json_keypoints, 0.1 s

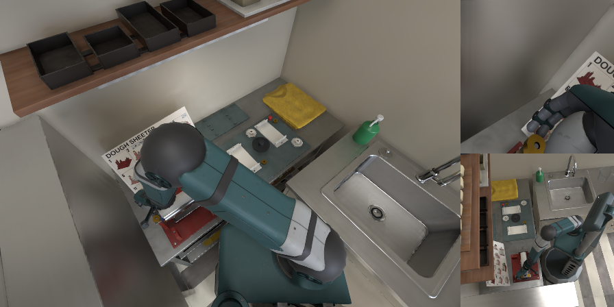R 244 503 179, -12 9 -99, 55 83 1, 33, tips 15 23 124, 24 69 125, 6 72 125. Base. Camera 9 174 971, 53 1 -85, 1 -100 0
{"arm": {"points": [258.4, 492.0, 297.6, 229.2, 480.6, 178.8, 258.7, 524.9, 179.2], "thumb": [14.7, 22.5, 123.8], "index": [23.6, 68.9, 125.3], "middle": [6.5, 72.4, 125.0]}, "base": [0.0, 0.0, 0.000]}

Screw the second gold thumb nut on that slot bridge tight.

{"arm": {"points": [257.6, 494.0, 298.4, 232.9, 479.2, 179.1, 259.8, 524.0, 179.4], "thumb": [14.7, 22.6, 123.8], "index": [23.6, 69.8, 125.2], "middle": [6.5, 70.9, 125.0]}}
